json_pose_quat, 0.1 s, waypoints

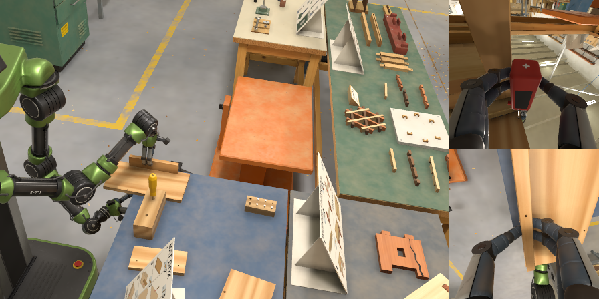R 453 315 834, 0 -11 -99, 0 -99 11, 9, tips 0 -10 142, 12 16 146, -12 16 145. L 401 311 582, 89 33 30, -35 94 1, 35, tips 0 27 145, 12 -26 146, -12 -26 146. Base. Camera 873 -1064 2108, -6 77 -64, 98 16 9
{"right": {"position": [0.453, 0.315, 0.834], "rotation": [0.057, 0.998, -0.002, -0.001], "gripper": 0.009, "thumb": [0.000, -0.010, 0.142], "index": [0.012, 0.016, 0.146], "middle": [-0.012, 0.016, 0.145]}, "left": {"position": [0.401, 0.311, 0.582], "rotation": [0.794, -0.102, 0.582, 0.144], "gripper": 0.035, "thumb": [0.000, 0.027, 0.145], "index": [0.012, -0.026, 0.146], "middle": [-0.012, -0.026, 0.146]}, "base": [0.000, 0.000, 0.000]}

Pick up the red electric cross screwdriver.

{"right": {"position": [0.452, 0.313, 0.822], "rotation": [0.058, 0.998, -0.002, -0.003], "gripper": 0.000, "thumb": [0.000, 0.019, 0.125], "index": [0.012, -0.013, 0.132], "middle": [-0.012, -0.011, 0.133]}, "left": {"position": [0.402, 0.311, 0.586], "rotation": [0.792, -0.107, 0.583, 0.148], "gripper": 0.021, "thumb": [0.000, -0.007, 0.129], "index": [0.012, 0.000, 0.137], "middle": [-0.012, 0.001, 0.137]}}
